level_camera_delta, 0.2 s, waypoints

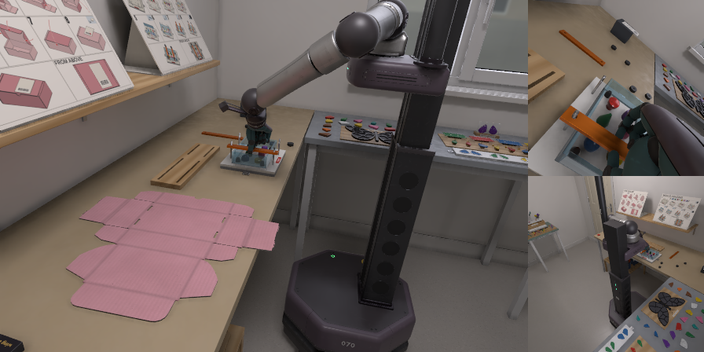R -5 458 1192, -3 100 3, 22 -3 98, 9, tips 18 30 107, 18 63 109, 6 45 63, -10 43 56, -22 41 51. Base. Camera 1294, 3 42 91, 100 -7 0

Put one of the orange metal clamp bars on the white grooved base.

R500501500500500500506t500495500i500504500m500500500r500500500l501499501 B500500500
